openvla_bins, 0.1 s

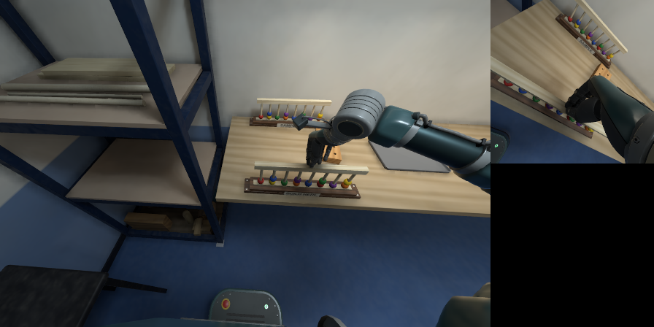R 209 -5 519, 0 79 61, 7 -61 79, 0, tips 14 40 124, 21 48 124, 4 51 124, -12 51 122, -28 53 109. Base. Camera 1427, 0 -65 -76

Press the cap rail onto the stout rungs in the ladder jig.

128 130 130 128 128 128 0 127 126 129 128 129 129 128 128 128 128 128 128 128 128 128 128 128 128
